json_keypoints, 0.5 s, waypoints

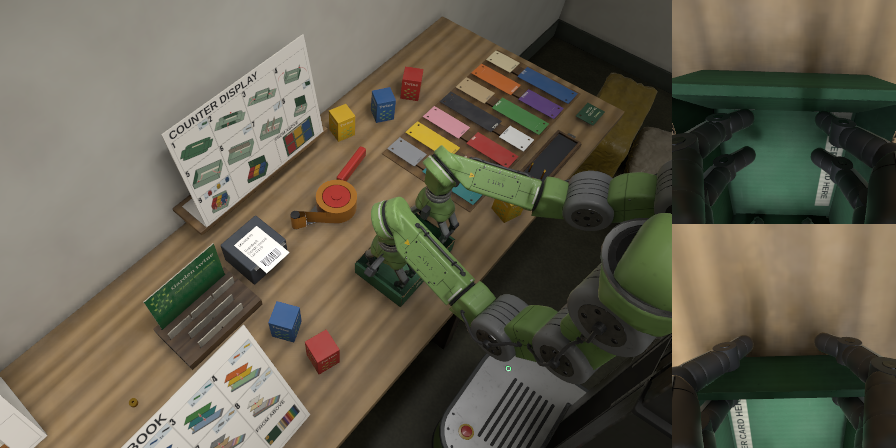R 495 -66 26, 0 -2 -100, -100 4 0, 50, tips 18 -33 147, 18 33 147, -18 33 147, -18 -33 147. L 499 99 32, -1 -9 -100, 100 -4 -1, 50, tips 18 33 147, 18 -33 147, -18 -33 146, -18 33 146. Base. Camera 169 701 1272, 35 -42 -84, -78 -63 -1
{"right": {"points": [495.1, -64.4, 146.4, 529.6, -67.8, 26.3, 459.4, -64.8, 26.5], "thumb": [18.1, -32.8, 146.8], "index": [18.4, 33.4, 147.0], "middle": [-18.4, 33.3, 146.6], "ring": [-18.4, -32.8, 146.7]}, "left": {"points": [500.4, 110.0, 151.7, 534.0, 97.6, 32.0, 464.1, 100.3, 32.5], "thumb": [18.3, 33.0, 146.5], "index": [18.4, -33.0, 146.6], "middle": [-18.4, -33.3, 146.4], "ring": [-18.4, 32.8, 146.4]}, "base": [0.0, 0.0, 0.000]}

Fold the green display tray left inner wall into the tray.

{"right": {"points": [493.3, -64.7, 145.2, 528.0, -73.8, 25.5, 458.2, -70.8, 25.4], "thumb": [18.4, -32.4, 146.8], "index": [18.4, 33.2, 147.0], "middle": [-18.4, 32.7, 147.2], "ring": [-18.4, -33.0, 146.5]}, "left": {"points": [499.1, 108.6, 142.1, 534.7, 115.4, 22.5, 464.5, 118.2, 22.4], "thumb": [18.4, 32.5, 146.7], "index": [18.4, -32.5, 146.3], "middle": [-18.4, -32.9, 146.1], "ring": [-18.4, 32.5, 146.5]}}
